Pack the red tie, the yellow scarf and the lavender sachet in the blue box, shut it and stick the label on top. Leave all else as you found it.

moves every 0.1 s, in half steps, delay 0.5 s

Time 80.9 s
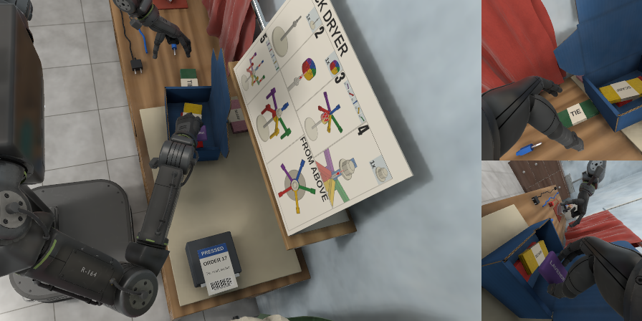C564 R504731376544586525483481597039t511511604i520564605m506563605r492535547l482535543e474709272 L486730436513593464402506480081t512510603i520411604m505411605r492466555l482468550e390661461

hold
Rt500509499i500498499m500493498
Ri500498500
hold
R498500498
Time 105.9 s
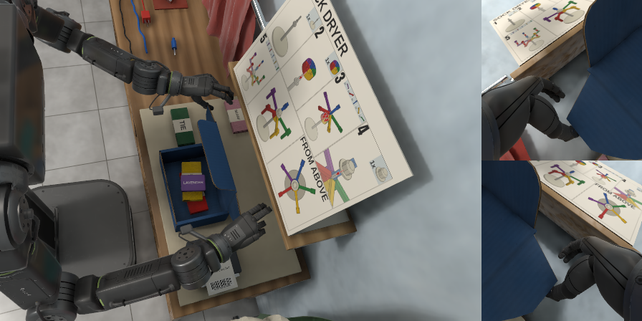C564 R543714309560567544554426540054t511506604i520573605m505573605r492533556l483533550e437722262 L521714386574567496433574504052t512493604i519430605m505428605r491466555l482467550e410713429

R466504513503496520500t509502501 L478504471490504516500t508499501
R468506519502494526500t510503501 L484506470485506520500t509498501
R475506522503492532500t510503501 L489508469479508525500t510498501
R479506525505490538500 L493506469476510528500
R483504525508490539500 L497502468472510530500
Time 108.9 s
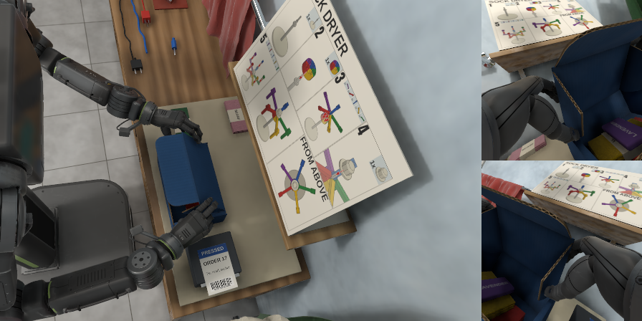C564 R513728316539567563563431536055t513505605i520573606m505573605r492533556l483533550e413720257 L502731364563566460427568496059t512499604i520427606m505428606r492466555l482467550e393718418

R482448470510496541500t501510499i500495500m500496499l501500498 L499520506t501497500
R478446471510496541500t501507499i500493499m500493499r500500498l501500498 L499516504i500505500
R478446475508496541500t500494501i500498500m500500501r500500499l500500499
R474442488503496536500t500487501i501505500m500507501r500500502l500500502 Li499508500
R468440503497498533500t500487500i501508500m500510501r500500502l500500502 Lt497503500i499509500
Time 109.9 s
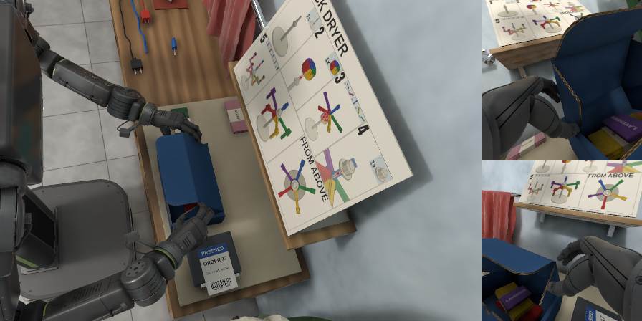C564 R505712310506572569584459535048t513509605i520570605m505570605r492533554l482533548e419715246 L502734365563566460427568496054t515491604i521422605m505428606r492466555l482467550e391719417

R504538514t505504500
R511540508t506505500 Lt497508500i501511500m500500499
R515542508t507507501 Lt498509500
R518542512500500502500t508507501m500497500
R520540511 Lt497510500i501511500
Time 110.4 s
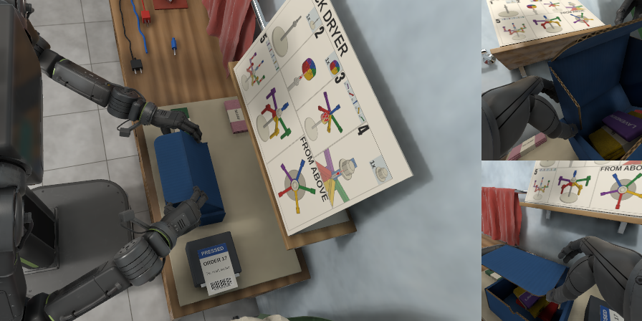C564 R501711318500575566587467537058t508502604i520573605m505573605r492533555l482533550e421718249 L502734366564566460427568496052t512491604i518426605m505427606r492466555l482467550e391719417

R517536504502500498500t500501500m500497500 Lt496511500
R514532496505500489500t498498500i499499500 Lt495512500
R505532491508500483500m499496500 Li498512500
R497532490509502477500t498498500 Lt494513498
R489532492510502472500i499497501m499494500 Lt494514498
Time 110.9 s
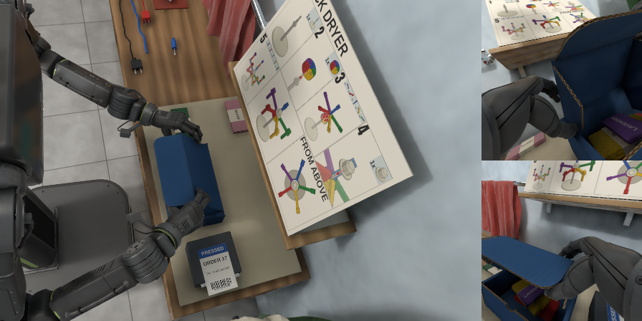C564 R504720319499575567587468537053t515508605i520573605m506574605r492534556l482533550e421718251 L502734365563566460427568496051t514491605i521426605m505427605r492466555l482467550e392719417

R483534492512500470500i499494501m499492500e454492501 Li498512500
R481538493510500474500i499490501m499488499e458494504 Lt493515498
R479540493507502481500i498488501m499486499e461496510
R481536493i499489501m499488499e471496508 Lt493516497i499506499
R483530492500502498500i499493500 Lt492517497i500493500
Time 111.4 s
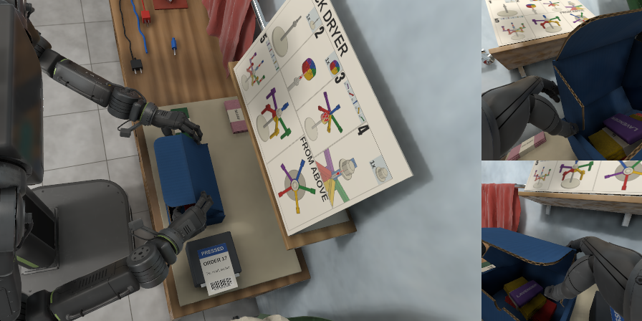C564 R506726319510569571581453534061t513506605i521579605m506580605r492534556l482533550e416717250 L502734365563566460427568496052t514491605i521427605m505427605r492466555l482467550e392719417

R489522494499500504500 Lt492518497i501490500
R493512495499500504500i500498499
Rm499495499 Lt491517497i501496500
Ri500501500m499496499 Lt491518497i500498500
Ri500502500
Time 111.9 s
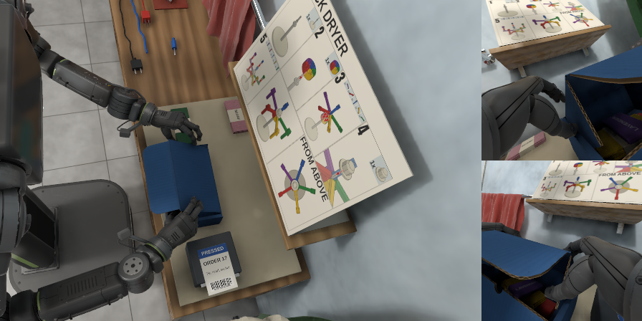C564 R502733317519564575574441531051t513506605i519569606m506571605r492534556l482533550e409716252 L502734365564566460427568496047t514491604i519436605m505427605r492466555l482467550e392719417

Ri500502500 Lt491516497
R496494499506492501500i500503500m499497500 Lt491518496
R492482497516478500500 Lt491514497
R488474498522468501500 Lt491515497
R485472496526464500500m500499500
R486478498528464500500 Lt492512497
R486484498528464500500m500501500
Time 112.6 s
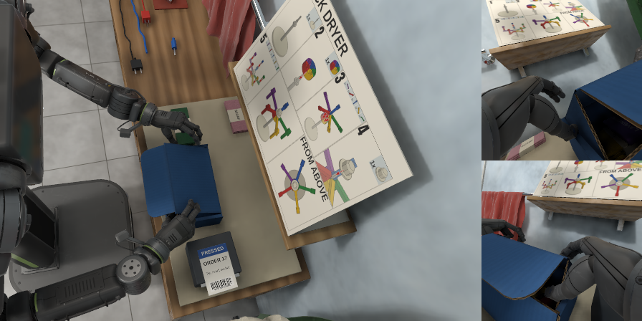C564 R501734317518564575575442532052t512506605i520570605m505571605r492534556l482533550e408716251 L502734365564566460427568496052t514492604i520427605m505427605r492466555l482467550e392719416

R488482500522472499500m501501500
R494472501512482500500m501501500
R498466502m501501500
R505462503m500502500 Lt492513499
R509460505 Lt493512499
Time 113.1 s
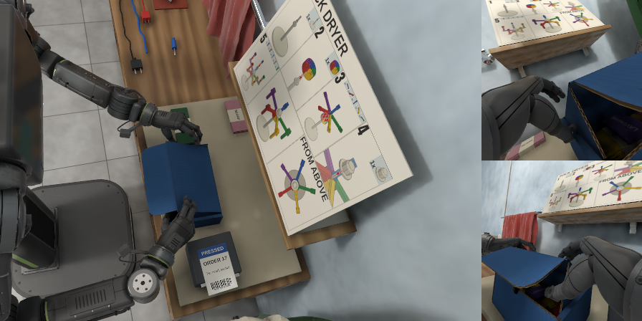C564 R498729317498549587567436538052t512506605i520572605m504569605r492534556l482533550e415717251 L502734365563566460427568496052t513492602i520427605m505427605r492466555l482467550e392719416

R513462504
R517464504
R518468499498502500500
R517478479492510503500
R515494453485520506500 Lt494512499
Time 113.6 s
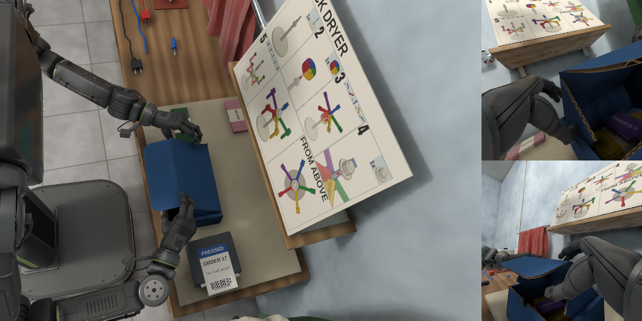C564 R497722317488543590563433540053t512506605i520572605m505572605r492534556l482533550e419717249 L502734365563566460427568496053t512492602i520427605m505427605r492466555l482467550e392719416

R512502440477528509500 Lt494515499
R508500442473530512500 Lt494512499
R498488458471530512500 Lt494512498
R491476477472530514500
R484466490470532514500 Lt494512498
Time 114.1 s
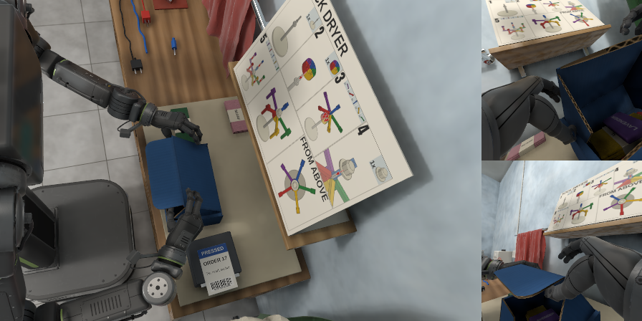C564 R501715313492547588566436540054t512506605i520572605m505572605r492534556l482533550e420715245 L502734365563566460427568496052t512492602i520427605m505427605r492466555l482467550e392719417

R481460497472530514500 Lt494513499
R486466498479524511500 Lt494512499
hold
hold
hold
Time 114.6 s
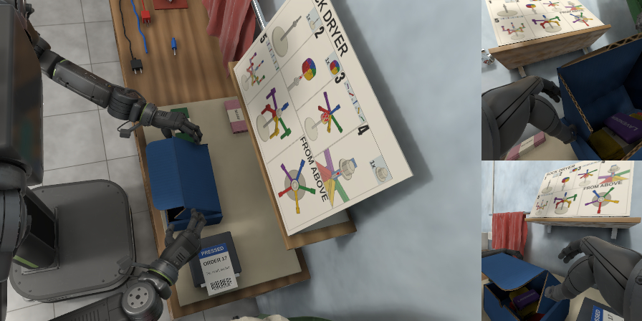C564 R501714304504563577579451536054t512506605i519572605m505572605r492534556l482533550e414703231 L502734365563566460427568496052t513492602i520427605m505427605r492466555l482467550e392719416

hold
Lt494515499
Lt495512499
Lt495513498
R501500504 Lt495514498
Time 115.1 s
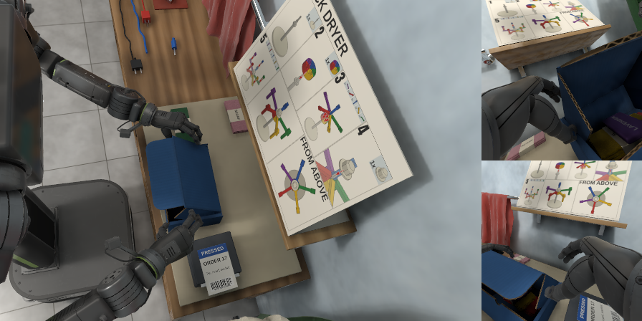C564 R499709303510572569586459530054t512506605i519572605m505572605r492534556l482533550e413699227 L502734365563566460427568496052t513492602i520427605m505427605r492466555l482467550e392719416

Lt495513498
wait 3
Re488526530 Lt494512499
Re480552557
Re477566580
Re482566587 Lt494514499
Re489560589
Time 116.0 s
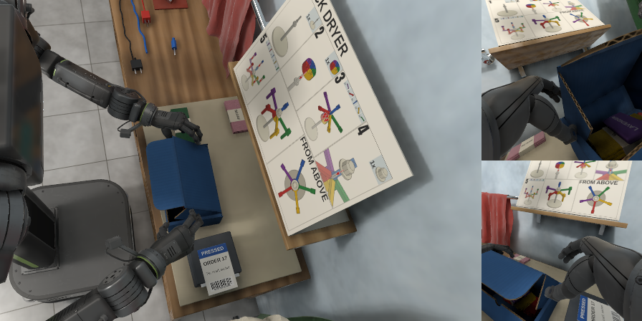C564 R499709303510572569586459530054t512506605i519572605m505572605r492534556l482533550e413699227 L502734365563566460427568496052t513492602i520427605m505427605r492466555l482467550e392719416

Lt494512499
Re499520533 Lt494512498
hold
Lt494515498
Lt494512499
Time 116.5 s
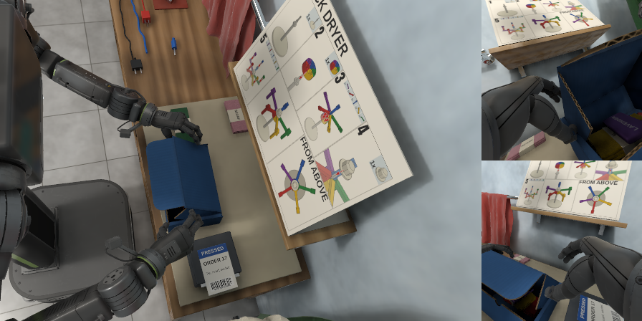C564 R499709303510572569586459530054t512506605i519572605m505572605r492534556l482533550e409712243 L502734365564566460427568496052t513492602i520427605m505427605r492466555l482467550e392719416

Lt494515499
R497500508
R491502536500500498500 Lt494512498
R483506565
R478510584502500498500
R479512582502500498500
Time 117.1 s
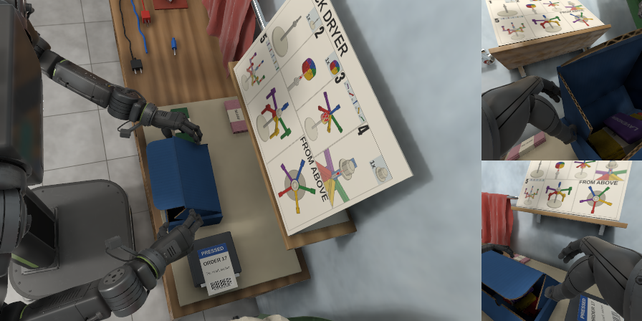C564 R499709303510572569586459530054t512506605i519572605m505572605r492534556l482533550e409714248 L502734365563566460427568496052t513492602i520427605m505427605r492466555l482467550e392719416

R488522556
R496530529
R505538509
R510540503e497500505
R514542500e501502504 Lt494514499
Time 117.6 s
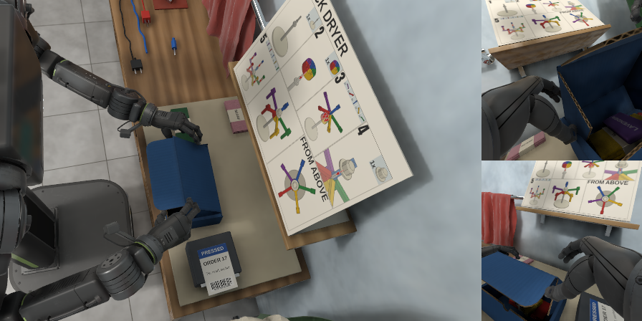C564 R497711314511572569586458530054t512506605i519572605m505572605r492534556l482533550e407718255 L502734365563566460427568496052t513492602i520427605m505427605r492466555l482467550e392719416

R518540499e507504503
R522538499498500500500e514506502 Lt494513499
R522534501498500502500
R516522500t497501500
Rt495501500 Lt495513499
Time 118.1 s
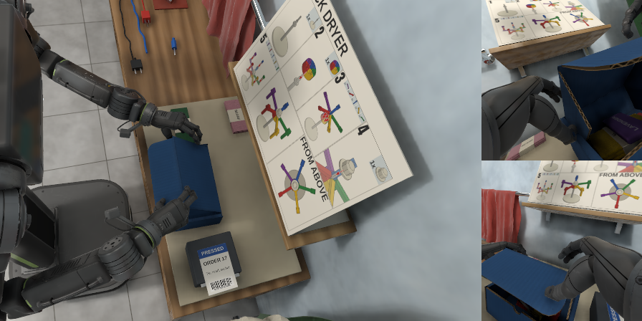C564 R497718320511571569586458530053t513506605i519572605m505572605r492534556l482533550e406718258 L502734365564566460427568496052t513492602i520427605m505427605r492466555l482467550e391719416

R504504499 Lt495512499
Rt494502499
Lt495513499
Rt493503499
R504508499503500492500t493503500 Lt495515498
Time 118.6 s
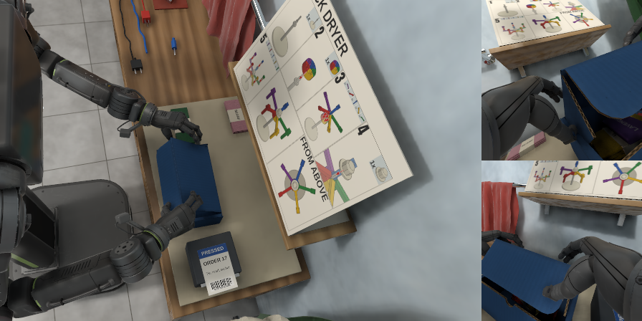C564 R500725319510572569586459530055t516505605i519572605m505572605r492534556l482533550e409719258 L502734365564566460427568496053t513492602i520427605m505427605r492466555l482467550e392719416

R506518499506498483500 Lt495513498
R504526497508498475500t494503500 Lt495515498
R499530496510500468500t494503500 Lt495512499
R493530495510500470500
R489530495507502479500t495503500
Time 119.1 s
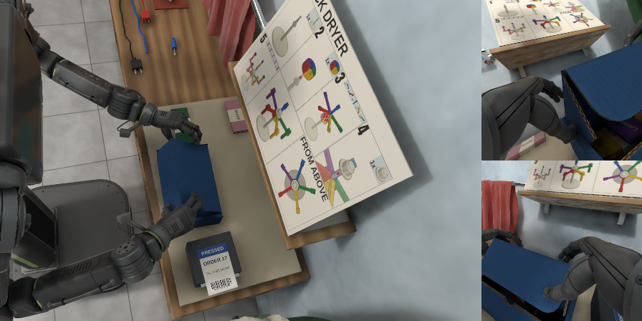C564 R501725319510572569586459530055t514505604i520572605m505572605r492534556l482533550e408719258 L502734365564566460427568496052t513492603i520427605m505427605r492466555l482467550e392719416

R487528496503502493500t496503500 Lt495514499
R488526498499502504500
R492516497497500507500t497502500 Lt495515499
Rt498503500m500497500 Lt495512498
Rt499503500 Lt495513498
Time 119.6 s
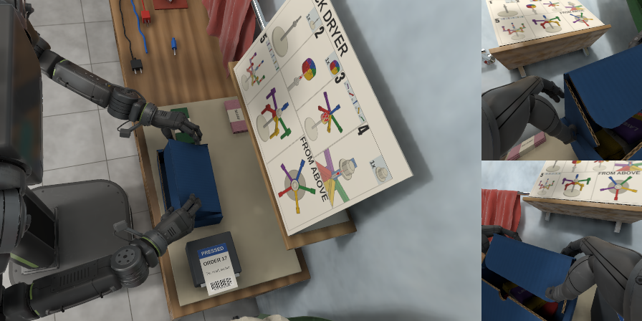C564 R500731319524563574575440527054t511506604i520572605m505573605r492534556l482533550e404716255 L502734365564566460427568496052t513492602i520427605m505427605r492466555l482467550e392719417

Rt500504500m499495500 Lt495515498
R500502502i501500500 Lt496512499
R500502502498500502500t500504500m499494500 Lt495515499
R498502500494500513500t501504500i500499500
R495500497490500526500m499493500 Lt496513499
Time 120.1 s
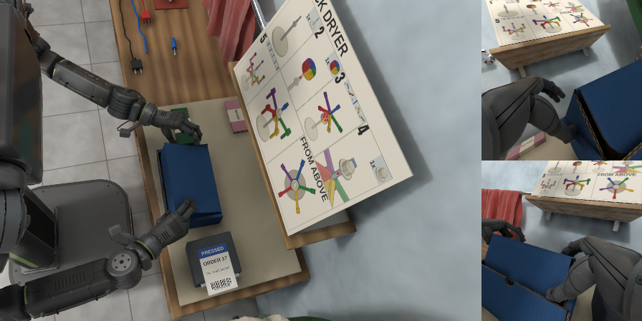C564 R498734318523564573577442527056t510505605i520573605m506576605r492534556l482533550e403716254 L502734365564566460427568496052t513492602i520427605m505427605r492466555l482467550e392719416

R493502497485502535500t501504500 Lt496513498
R492504497483502539500t501503500m499493500 Lt495515498
R492506501481504537500t501499500m499493500 L499502504t496512499
R493510505481504535500t501497500m499492500 L497496510t496512499
R491516509480504529500 L495482523
R492522511483502521500m499492499 L489468538502502500500
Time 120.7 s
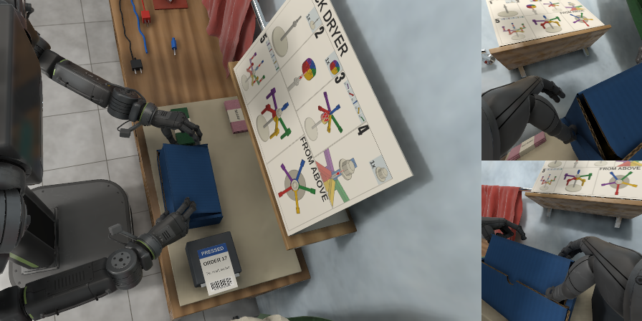C564 R497734318514570570583453530053t511508605i520572605m506575605r492534556l482533550e404715252 L502734365564566460427568496052t513492602i520427605m505427605r492466555l482467550e392719417

R491526509488502512500 L474464560507508505500t499503500
R493524505493502505500 L457468579512516510500t502494502
R494498499m500498500 L444476591516522516500t503492503
R493470495498500500500m500499500 L439478594517524518500t503492502
R495464493m500502500 L439480594519526518500
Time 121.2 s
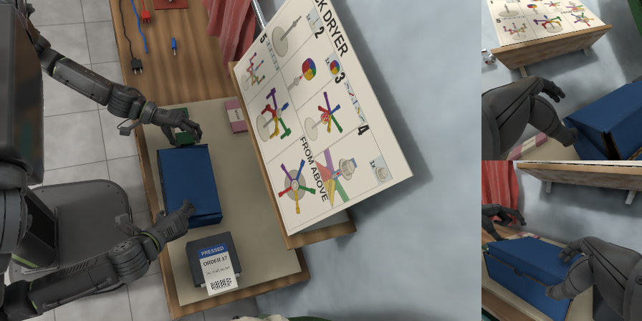C564 R496737318499580560592478532053t512506605i520572605m505571606r492534556l482533550e407718257 L502733368563566460427568496062t510501602i520427605m505427605r492466555l482467550e391717421

Rm501504500 L440480589519524518500t501498500
Rm501504500 L458486563514518512500
Rm500503500 L478492529
hold
hold
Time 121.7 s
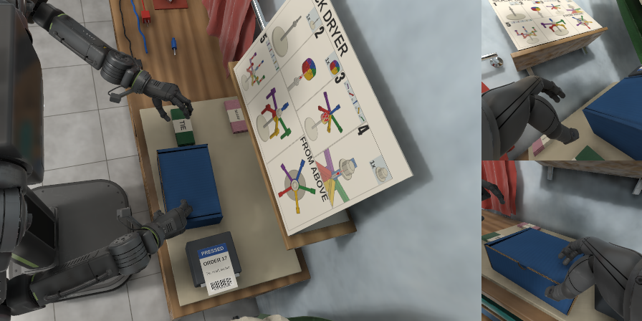C564 R494736318496583556593483532051t512506605i520572605m505568605r492534556l482533550e407719258 L489726388549577459421559515055t513494604i520427605m505427605r492466555l482467550e389691449

hold
hold
hold
R499498496
hold
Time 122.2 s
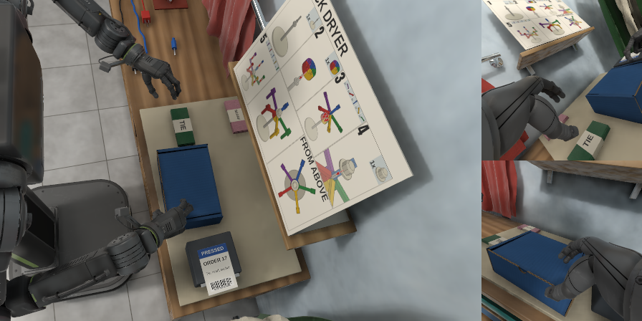C564 R494735318496583556593483532054t512506605i520572605m505572605r492534556l482533550e407718257 L484725396542582461419553525054t513494604i520427605m505427605r492466555l482467550e388677456

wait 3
Re514486458
Re534468414
Re553454389
Re563444390
Re568440399
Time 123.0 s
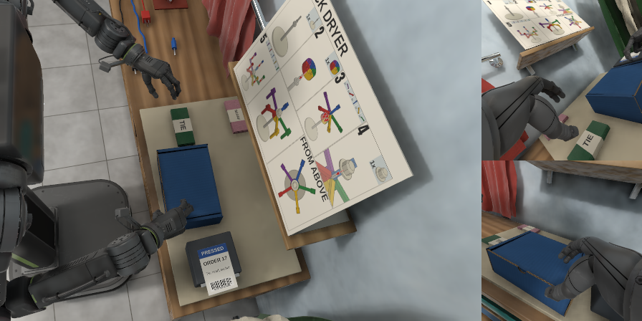C564 R494735318496583556593483533054t512506605i520572605m505572605r492534556l482533550e407718257 L484725396542582461419553525054t513494604i520427605m505427605r492466555l482467550e388677456

Re570438413
Re570438425
Re570438437
Re570440450
Re567442458
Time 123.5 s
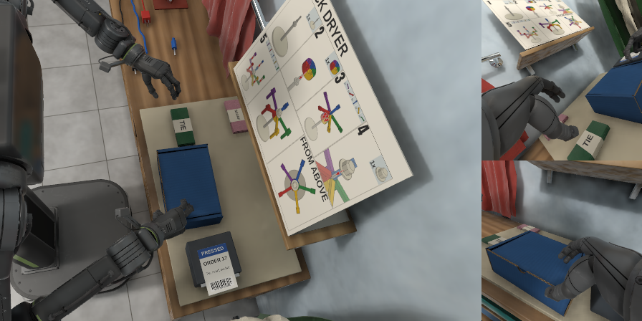C564 R494735318496583555593483532054t512506605i520572605m505572605r492534556l482533550e418709236 L484725396542582461419553525054t513494604i520427605m505427605r492466555l482467550e388677456

Re564446467
Rt500502500i500498500m500499500e557450474
R501500494504512499500t500504500m500498500e520476487
R505500489510526499500t500501500m500499500
R506500485514536498500t500501500m500499500
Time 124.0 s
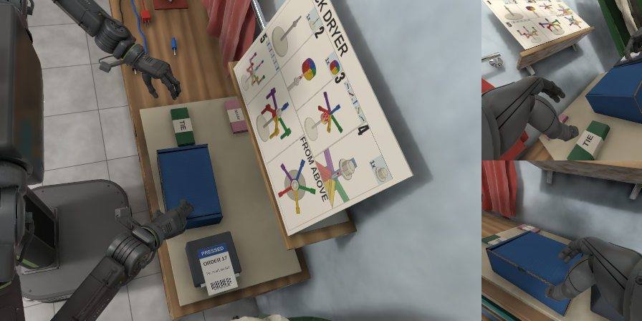C564 R494735318496583555593482532054t512506605i520572605m505572605r492534556l482533550e434696223 L484725396542582461419553525054t513494604i520427605m505427605r492466555l482467550e388677456

R505500481514540496500
R507500479514542496500
R509502478514544496500
R511502476516544496500
R511502476516544496500
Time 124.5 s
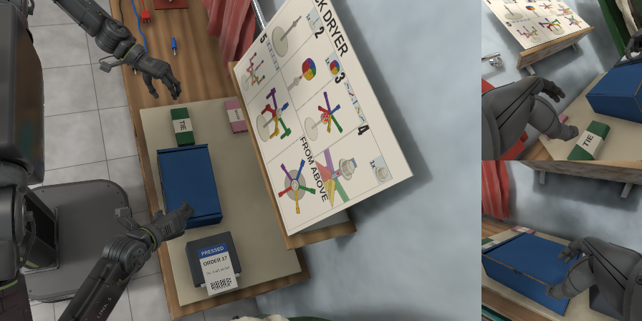C564 R495735316506580560597480517050t513508605i520570605m505571605r492534556l482533550e435693221 L484725396542582461419553525054t513494604i520427605m505427605r492466555l482467550e388677456

R510500474516544496500
R510500474516544498500
R512500472516542498500e429532579
R514500470516542498500e437528580
R515500465516542498500
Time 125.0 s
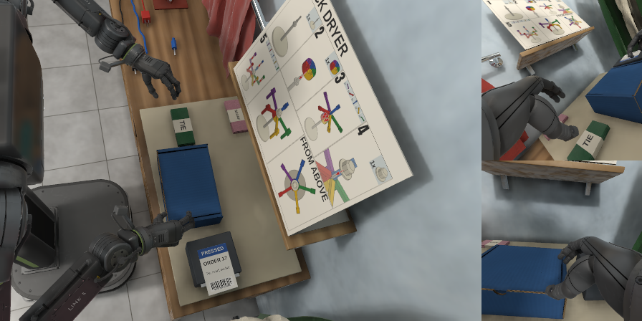C564 R498735312526573564596478486049t513508605i520570605m505571605r492534556l482533550e414704231 L484725396542582461419553525054t513494604i520427605m505427605r492466555l482467550e388677456

R515500463518542497500
R516498459518542497500e462518574
R520496455520540499500e480514555
R523496446522538501500e496510529
R527496435525538503500e505510518
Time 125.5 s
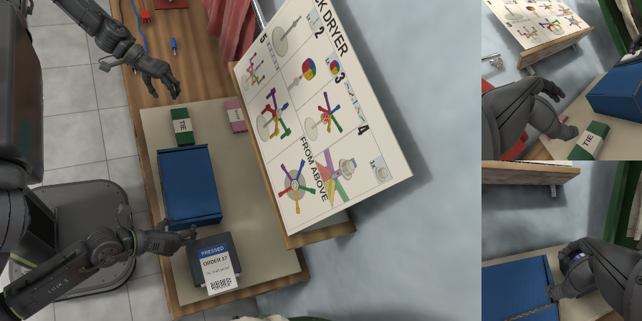C564 R502735305548564560586480453049t513508605i520570605m505571605r492534556l482533550e398711249 L484725396542582461419553525054t513494604i520427605m505427605r492466555l482467550e388677456

R533498422527534506500e517506493
R538498412530528512500
R539502409531518516500
R538504414533512519500
R534506426534508523500
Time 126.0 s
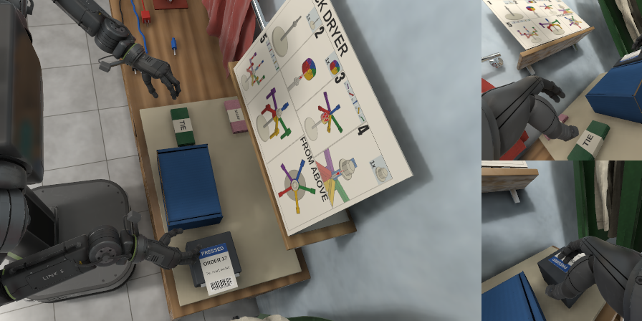C564 R507734294565555552567490427049t513508605i520570605m505571605r492534556l482533550e394714259 L484725396542582461419553525054t513494604i520427605m505427605r492466555l482467550e388677456

R530508439534506525500e549472422
R526508454532508524500e547474435
R521510465532510524500e543480451
R519512475532512524500
R516512482532514526500
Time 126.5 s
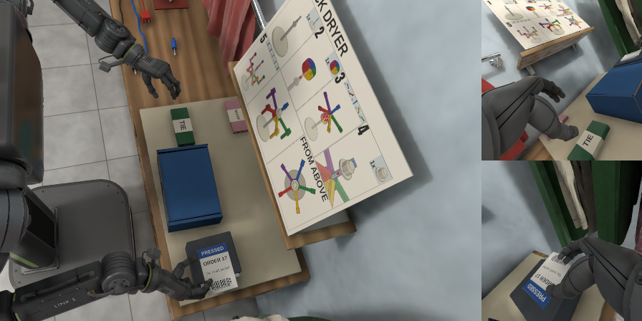C564 R517735275565550557555521419049t513508605i520570605m505571605r492534556l482533550e403712247 L484725396542582461419553525054t513494604i520427605m505427605r492466555l482467550e388677456

R514512488532516524500
R513512494530518524500
R512514498530518524500
R510512503527520522500
R506510501521516517500
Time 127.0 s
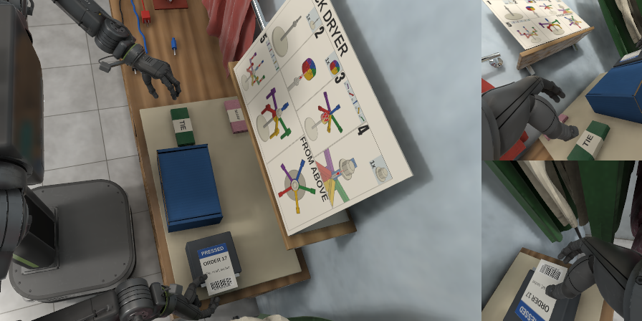C564 R521737268561547563543547423049t513508605i520570605m505571605r492534556l482533550e412708236 L484725396542582461419553525054t513494604i520427605m505427605r492466555l482467550e388677456

R502504502
hold
hold
hold
R497502505t500504500i500495500m500496500
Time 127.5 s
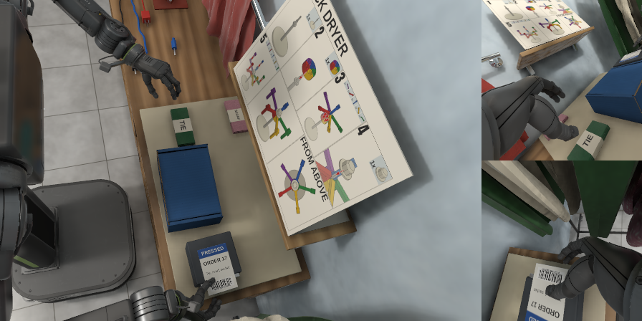C564 R524740268563544565522569432049t513508605i520570605m505571605r492534556l482533550e418710238 L484725396542582461419553525054t513494604i520427605m505427605r492466555l482467550e388677456

R494504511500498500500t500510500i500490500m500490500e498498500
Rt500511500i500488500m500488500e498498498
Rt500511500i500488500m500488500
Rt500510500i500495500m500490500
Rt500504500i500501500m500495500
Rt500504500i500503500m500497500
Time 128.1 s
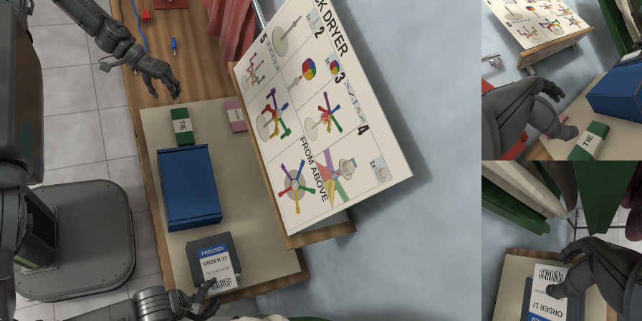C564 R523740269562544565521571432037t513514605i520563605m505564605r492534556l482533550e418711239 L484725396542582461419553525054t513494604i520427605m505427605r492466555l482467550e388677456

Rt500502499i500496500
Rt501507498i499492499m500497499r500500498l500500499
Rt500504500i500495500m500497500r499500500l501500500
Ri500495500m500496500
Rt499501501i500496501m500496501r500500501
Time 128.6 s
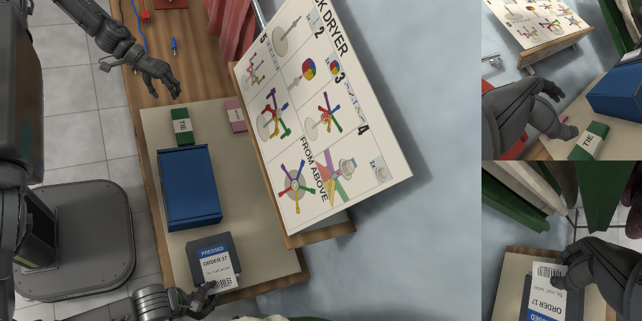C564 R523740270562544565521571432019t513524605i520558605m505553605r492534556l482533550e418710238 L484725396542582461419553525054t513494604i520427605m505427605r492466555l482467550e388677456

Rt500504500i500495500m500496500
Rt500505500i500494500m500495500
Rt500505500i500493500m500495500
R498498500
R498490502t500504498i499497498m500500499
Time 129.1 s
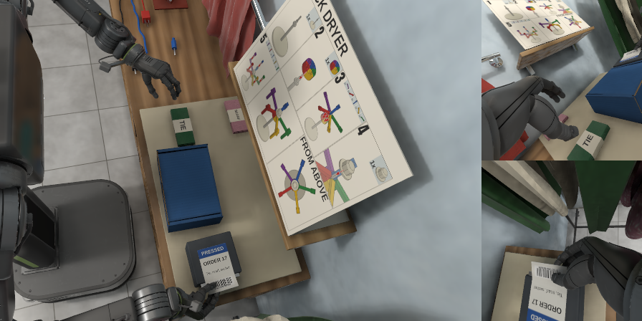C564 R523740270562544565521571432006t513529605i520549606m505548605r491534555l483533550e418710238 L484725396542582461419553525054t513494604i520427605m505427605r492466555l482467550e388677456

R497480507t501509496i498496498m500499498r500500498l500500498
R497472508t501513494i498495497m500497497
R495468507500500498500t501511496r500500497l500500498
R493470505495494491500i499494498m500495498l501500498
R490474503492486485500t501509497r500500498
